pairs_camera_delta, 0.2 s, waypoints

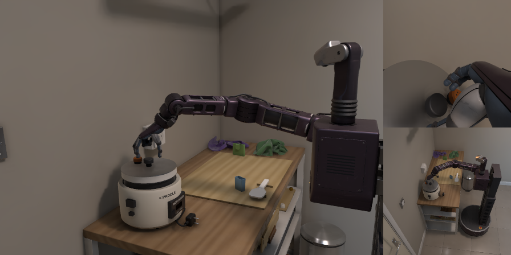R -150 95 1156, 2 97 25, -100 1 3, 62, tips 13 2 105, 20 76 105, 6 77 105, -8 34 55, -18 32 50. Base. Camera 588, -3 -97 -22

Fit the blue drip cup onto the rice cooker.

position x=+30 y=-23 z=+13 rotation rx=-1.4 ry=+3.7 rz=+1.5 thumb thumb_x=+0 thumb_y=+0 thumb_z=+0 index index_x=+0 index_y=+0 index_z=+0 middle middle_x=+0 middle_y=+0 middle_z=+0 ring ring_x=+0 ring_y=+0 ring_z=+0 little little_x=+0 little_y=+0 little_z=+0 | base forward=+0 left=+0 turn_left=+0.0
